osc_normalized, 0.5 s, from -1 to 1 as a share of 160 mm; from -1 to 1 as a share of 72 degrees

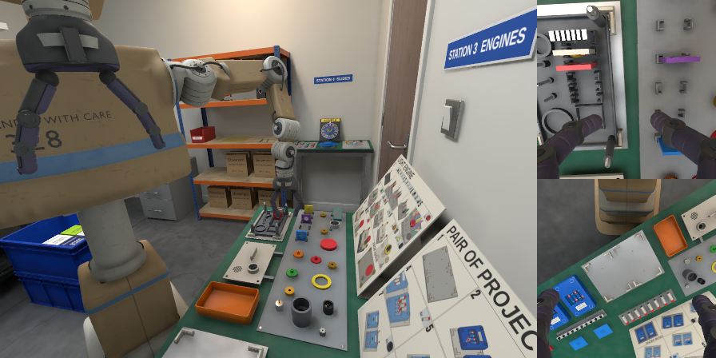R 284 10 1228, 0 0 -100, 0 100 0, 126, tips 0 -74 146, 0 74 147. L 90 535 856, 1 0 -100, 85 53 1, 47, tips 0 32 146, 0 -31 146. Base. Camera 674 -28 1287, -72 60 -34, 66 75 -7

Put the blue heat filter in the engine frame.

[0.000, 0.000, 0.000, 0.000, 0.000, 0.000, -1.00, 0.000, 0.000, 0.000, 0.000, 0.000, 0.000, 0.489, -0.116, -0.058, 0.000, 0.000, 0.000, 0.26, 0.000, 0.000, 0.000, 0.000, 0.000, 0.000, 0.000, 0.000, 0.000]
